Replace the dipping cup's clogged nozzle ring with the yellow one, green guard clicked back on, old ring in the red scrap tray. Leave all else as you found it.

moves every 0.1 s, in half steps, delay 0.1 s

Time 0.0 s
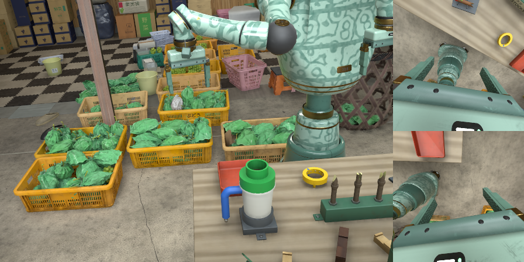C527 R485611536501600501404501472110e551567510 L632604527500600500404500472110e700539546

hold
B501497496
B505490486
B509481473
R494504497 L494500497 B513471459
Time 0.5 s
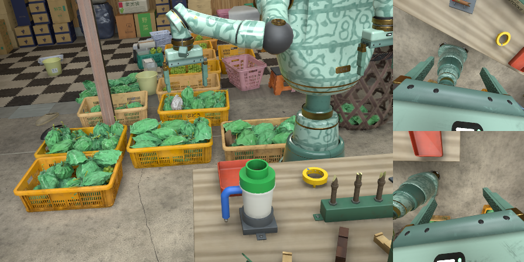C527 R481610538500600500403500475110e548567510 L628604525500600499403499474110e698539544

B517462448
B520456439
B521451432
B522447427
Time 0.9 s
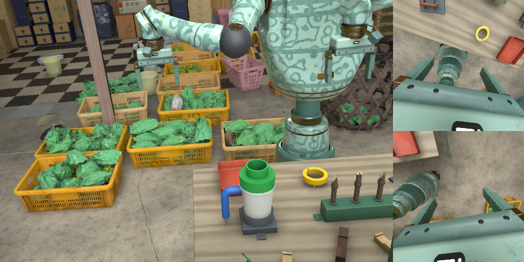C527 R455611549501600501400501491110e520567510 L598604511500600500400500491110e673539521

B523446425
B522447426
B521450430
B520454437
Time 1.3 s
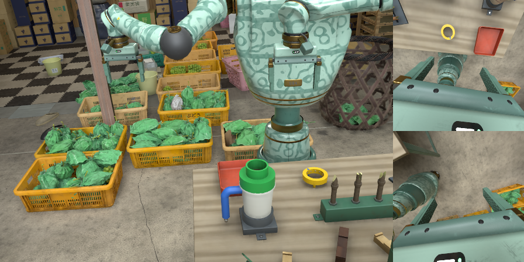C527 R424611570501600501401501513110e479567518 L555604502500600500401500513110e632539495

B518461446
B514469456
B510478469
B506487483
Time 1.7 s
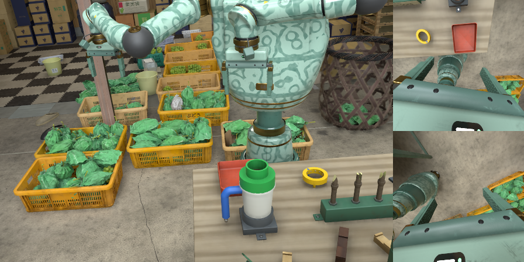C527 R406611589501600500404501528110e451567530 L525604502500600500404500528110e597539482

hold
hold
hold
hold
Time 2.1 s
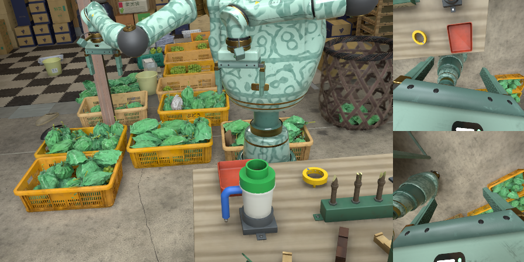C527 R405611591501600500405501530110e445567533 L522604502500600500404500530110e590539481

hold
hold
hold
L503504476500502500500
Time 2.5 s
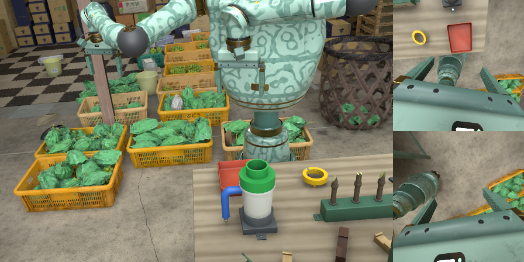C527 R405611592501600500405501530110e446567533 L522604502500600500404500530110e590539480

L503510449500506500500
L505518423500508500500
L509522403500512500500
L509526396500516500500
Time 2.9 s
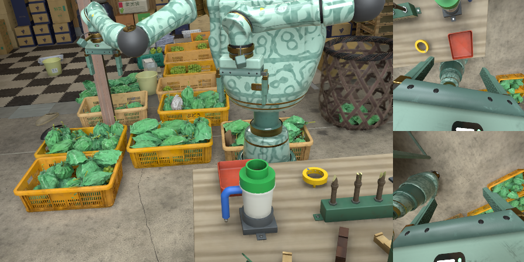C527 R405611592501600500405501530110e446567533 L523607490500600500406500534110e593542479

L508528394498516501500
L507532395498516501500
L507534395498516501500
L508542397498516501500
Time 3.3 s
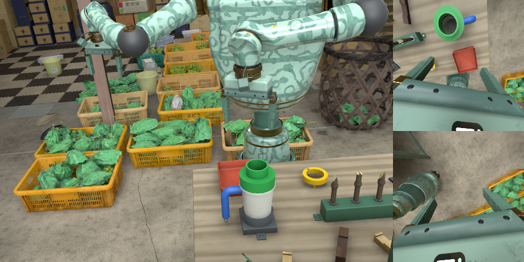C527 R405611592501600500405501530110e446567533 L525613467500600500411500546110e596551479

L507550404498516501500
L506558429498512501500
L502564456498508501500
L501560479
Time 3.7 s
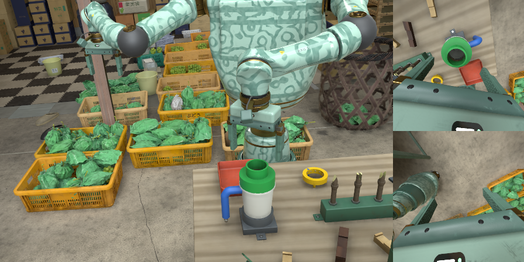C527 R405611591501600500405501530110e446567533 L526625449500600501416500554110e591560480

L499550494
L498528501
hold
hold
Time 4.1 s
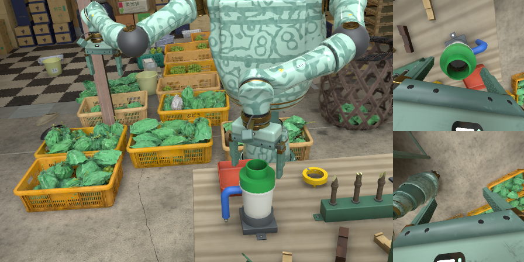C527 R405611591501600500405501530110e446567533 L526634447500600500417500555110e588566482

hold
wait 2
L502500499500500500460
L500500500500500500460
L501500502500500500460
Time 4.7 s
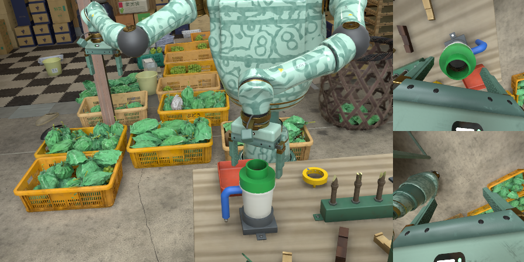C527 R405611592501600500405501530110e446567533 L526634447500600500417500555098e588566482

L501498502500500500460
L500498500500500500460
L499498503501500502490
L499484503501500502490
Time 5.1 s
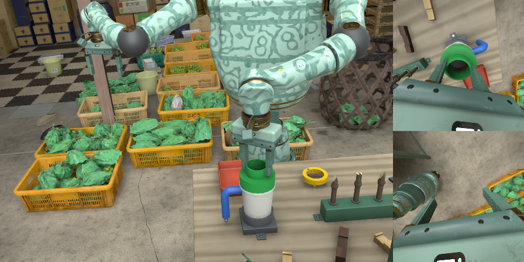C527 R405611591501600500405501530110e446567533 L526634447500600500417500555054e588566482

L501460502500500500490
L509432504
L519416510
L535416525
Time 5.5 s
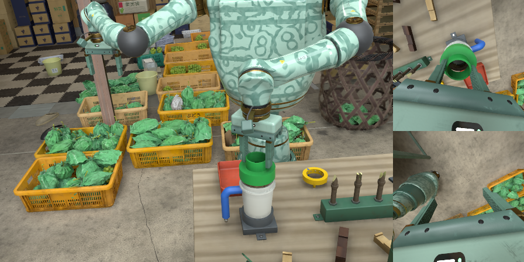C527 R405611592501600500405501530110e446567533 L527626448500600499417500555054e591562481

L559432544
L576464555
L580506560
L571546554
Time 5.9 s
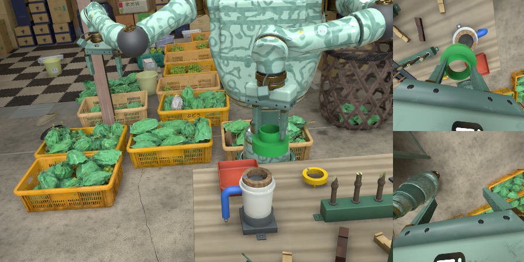C527 R405611591501600500405501530110e446567533 L538613456499600499417500555054e607554478

L556578543
L541596531
L528606524
L520608517
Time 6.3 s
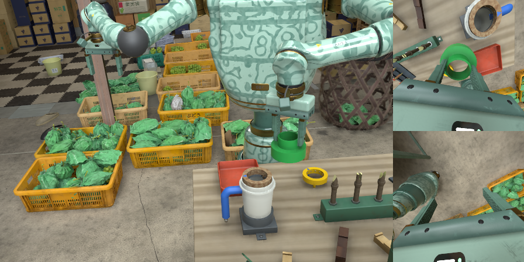C527 R405611592501600500405501530110e446567533 L550627465500600500417500555054e620562479

L514608511
L508606507
L505606504
L502592504
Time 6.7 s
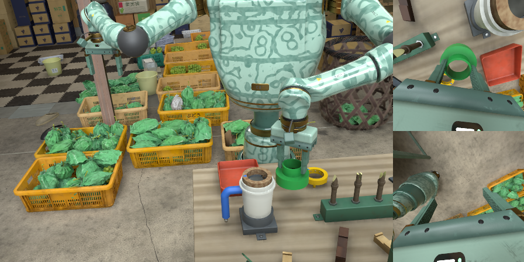C527 R405611592501600500405501530110e446567533 L553651467501600500417500555054e620575483

L501570502
L500542500
L500516500
hold
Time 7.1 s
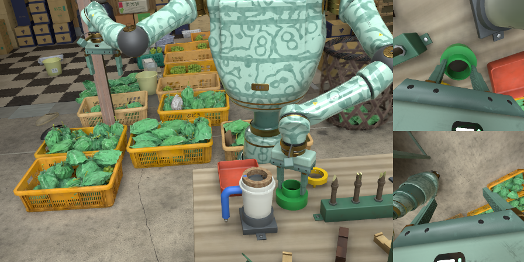C527 R405611591501600500405501530110e446567533 L554667468501600500417501555054e617584486

L501502502
hold
L501502502501500502540
L501502502501500502540
L500500500500498500527
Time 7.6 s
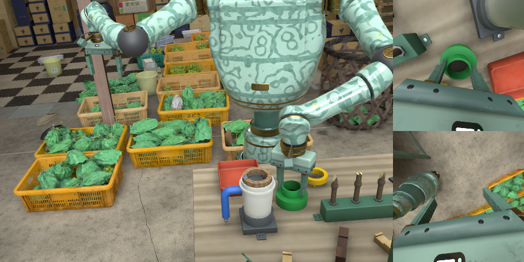C527 R405611592501600500405501530110e446567533 L554667468500600500417500555069e618584486

hold
L500486500
L500464500
L496436497
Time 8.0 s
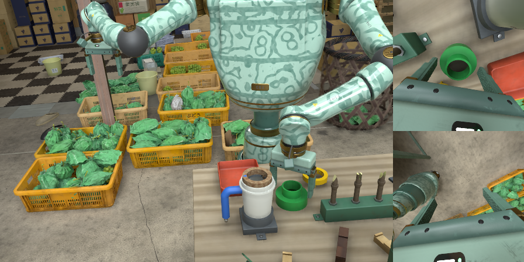C527 R405611592501600500405501530110e446567533 L554666468500600500416500555096e618584486

L492412493
L481404485
L467404475
L452412464
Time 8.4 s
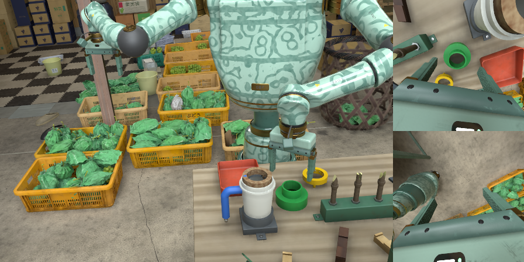C527 R405611592501600500405501530110e446567533 L552650466500600500416500555096e619575483

L441424456
L430440448
L423458443
L430484448
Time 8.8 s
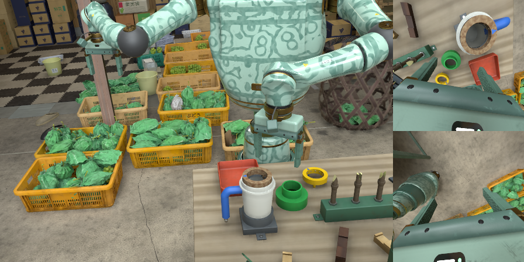C527 R405611592501600500405501530110e446567533 L539633457500600500416500555096e606566480

L446514460
L467536475
L486546489
L498538496
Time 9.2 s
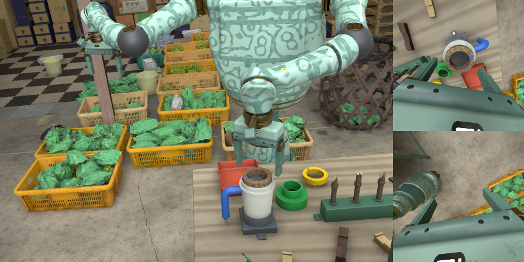C527 R405611592501600500405501530110e446567533 L527634448500600501416500555096e589568482

L502520499
hold
hold
L501500502500500500460
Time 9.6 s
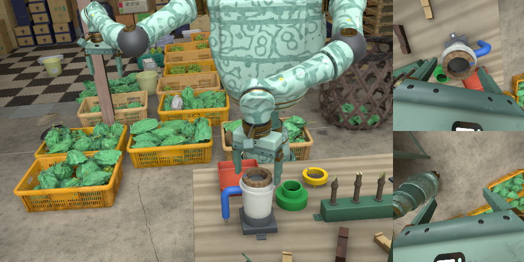C527 R405611591501600500405501530110e446567533 L527639447500600500416500555096e588570483

L501500502500500500460
L501500502500500500460
L500500500500500500490
L500496500500500500490
L501478502500502500490
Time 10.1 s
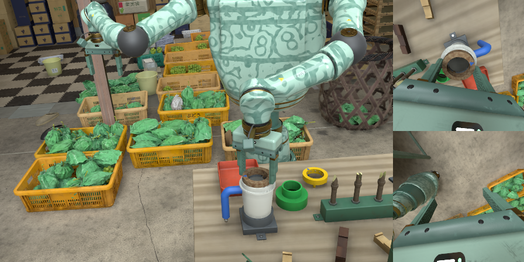C527 R405611592501600500405501530110e446567533 L527639447500600500416500555072e588570483

L502454504
L500438513500506500500
L497436529500512500500
L494458555500516500500
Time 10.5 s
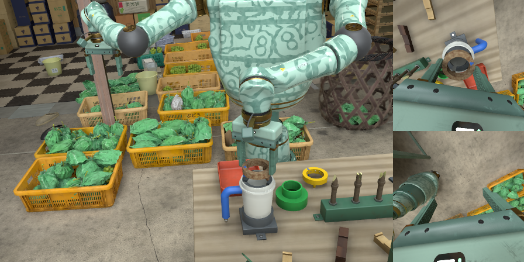C527 R405611591501600500405501530110e446567533 L527631448500600500418500557072e590566482

L491488579500520500500
L490516589500524500500
L490536593502526499500
L489550591502528499500
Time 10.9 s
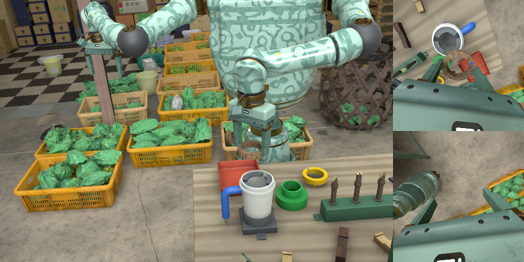C527 R405611592501600500405501530110e446567533 L525627463500600499427500568072e595565480

L489558587502528499500
L490562582500528500500
L490566577501528502500
L492572572501524502500
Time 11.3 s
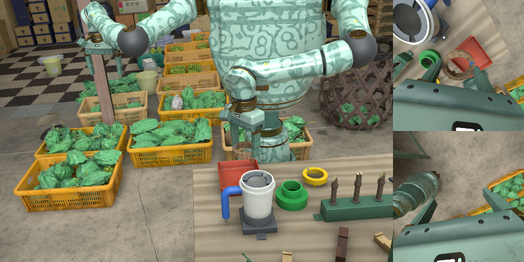C527 R405611592501600500405501530110e446567533 L522640482500600499442501582072e593573483

L493574560500520500500
L495566543500516500500
L497554524501510502500
L500530509
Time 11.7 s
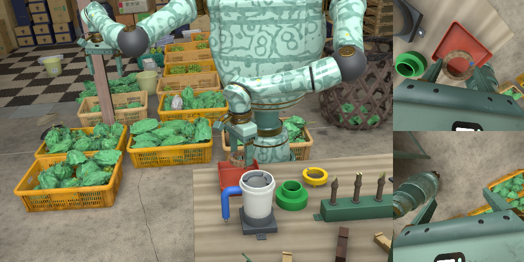C527 R405611592501600500405501530110e446567533 L521655495500600500456500590072e590583488

L499508503500502500500
hold
hold
hold
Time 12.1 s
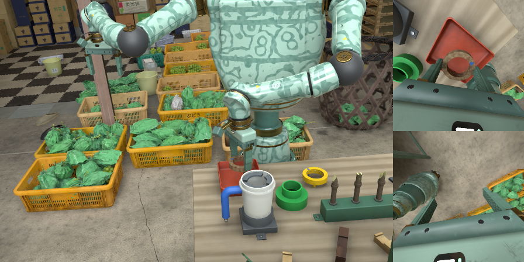C527 R405611591501600500405501530110e446567533 L521659496500600500459500591072e590586489

hold
hold
L502498499
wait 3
L496522502
L490546503500498500500
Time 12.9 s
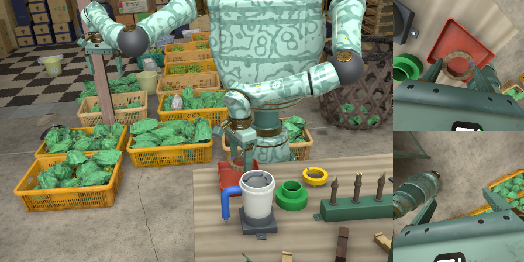C527 R405611592501600500405501530110e446567533 L521659495500600500458500591072e590585489

L492554502
L497548499
L500528500
hold
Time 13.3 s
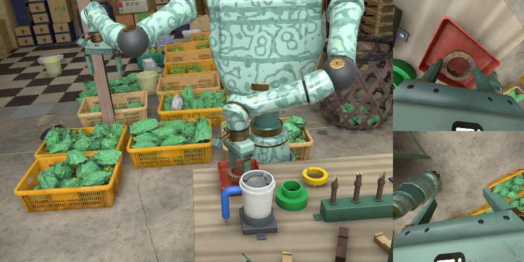C527 R405611592501600500405501530110e446567533 L519670496501600501458500591072e587591493

L501502502
hold
L501502502501500502514
hold
hold
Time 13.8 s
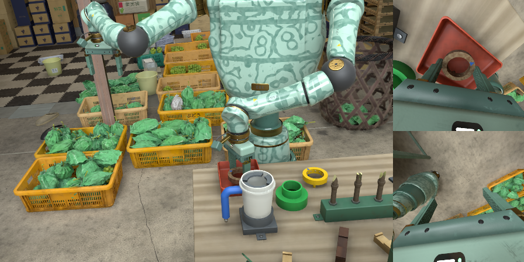C527 R405611592501600500405501530110e446567533 L519670495500600500458500591074e587592493

L502500499498500501500
L500494500
L501474502
L506454499500502500500
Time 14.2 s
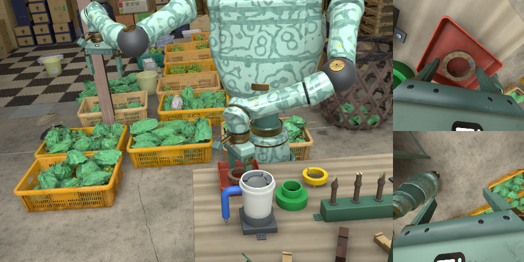C527 R405611592501600500405501530110e446567533 L519670496500600500458500591086e588592493

L529444496500508500500
L555444494500516500500
L582454489500522500500
L601468486502528499500
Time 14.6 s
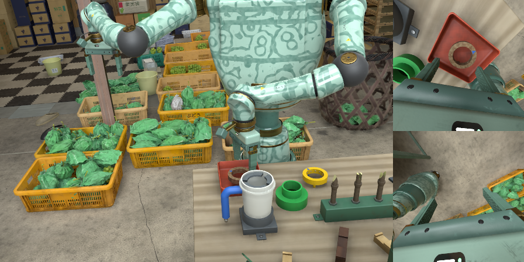C527 R405611592501600500405501530110e446567533 L525660495499600499463500593086e595586488

L612480485501532497500
L614488486499534498500
L614496486500534500500
L613504487502532499500
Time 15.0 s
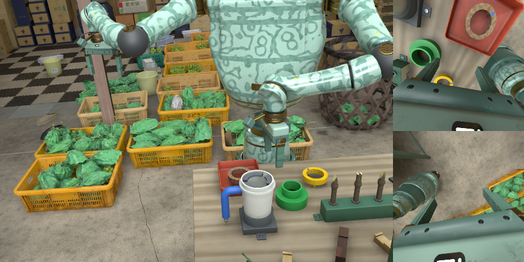C527 R405611591501600500405501530110e446567533 L548654492499600499485501599086e618581485

L610514486501530497500
L604524487499528498500
L575538493500520500500
L545542495502512499500
